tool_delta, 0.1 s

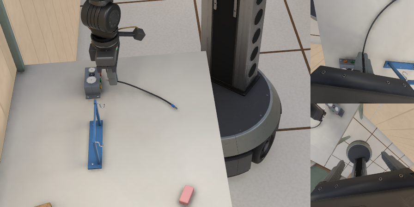R -185 744 1237, 0 100 0, -81 0 59, 110. L -169 983 960, 2 100 -5, -4 -5 -100, 4. Camera 1031, -4 75 66, 100 6 0

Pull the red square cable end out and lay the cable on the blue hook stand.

R500500500 L505508471493503514496
